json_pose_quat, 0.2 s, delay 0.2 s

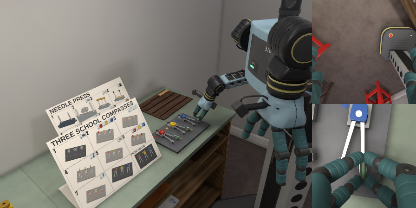R 241 -299 62, 28 -26 -93, -67 -74 0, 0, tips 19 -7 130, 19 6 130, -19 7 131, -19 -9 131. L 351 449 468, 0 0 -100, 0 -100 0, 112, tips 19 66 131, 19 -66 131, -19 -66 131, -19 66 131. Base. Camera 622 794 814, -12 -85 -51, -98 17 -5
{"right": {"position": [0.241, -0.299, 0.062], "rotation": [0.070, 0.915, -0.354, 0.180], "gripper": 0.000, "thumb": [0.019, -0.007, 0.130], "index": [0.019, 0.006, 0.130], "middle": [-0.019, 0.007, 0.131], "ring": [-0.019, -0.009, 0.131]}, "left": {"position": [0.351, 0.449, 0.468], "rotation": [0.001, 1.000, 0.000, -0.001], "gripper": 0.112, "thumb": [0.019, 0.066, 0.131], "index": [0.019, -0.066, 0.131], "middle": [-0.019, -0.066, 0.131], "ring": [-0.019, 0.066, 0.131]}, "base": [0.000, 0.000, 0.000]}

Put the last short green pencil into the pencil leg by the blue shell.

{"right": {"position": [0.237, -0.294, 0.054], "rotation": [0.069, 0.916, -0.353, 0.178], "thumb": [0.019, -0.006, 0.130], "index": [0.019, 0.002, 0.128], "middle": [-0.019, 0.001, 0.129], "ring": [-0.019, -0.002, 0.129]}}
